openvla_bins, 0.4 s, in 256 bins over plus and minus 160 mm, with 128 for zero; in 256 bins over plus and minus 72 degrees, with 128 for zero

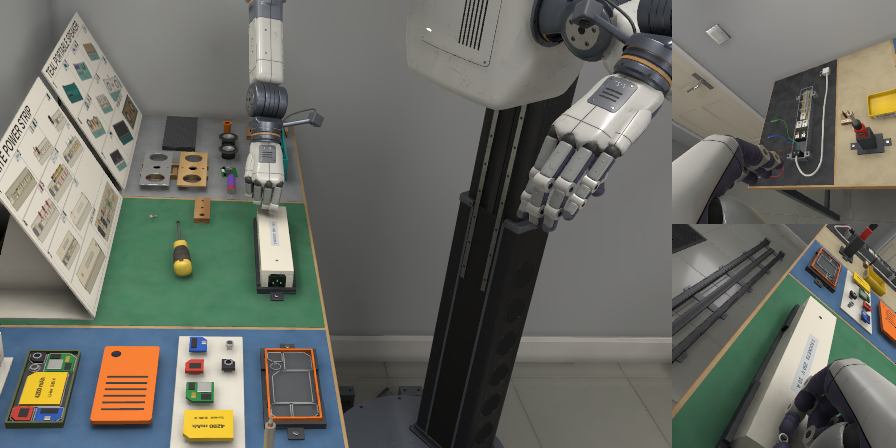R -133 -27 1655, -10 86 49, 11 50 -86, 0, tips 18 35 106, 19 55 107, 7 44 67, -10 41 59, -22 40 54. L 245 -28 871, -10 87 49, 78 -24 58, 96, tips 15 12 123, 21 -106 124, 4 -106 125, -13 -107 122, -28 -104 102. Base. Camera 846, 10 -87 -49

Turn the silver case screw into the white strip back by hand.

127 128 128 128 128 128 3 128 125 129 128 131 129 128 128 128 128 128 127 128 128 128 128 128 128 128 128 128 255 128 128 128 128 128 128 128 128 128 128 128 128 128 128 128 128 128 128
